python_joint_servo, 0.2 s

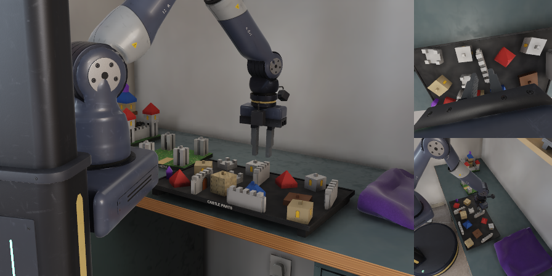R joints 38 51 87 0 42 -25, 427 -292 845, 0 0 -100, -23 -97 0, 26. Torso joints 527. Base. Camera -829 -439 1202, 94 22 -25, 23 -97 1
arm.servo_j([0.672, 0.883, 1.517, 0.000, 0.738, -0.436])
arm.gripper.move(0.026)
torso.move(0.527)
base.move(0.000, 0.000, 0.000)

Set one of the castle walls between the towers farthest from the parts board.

arm.servo_j([0.674, 0.916, 1.511, -0.004, 0.707, -0.435])
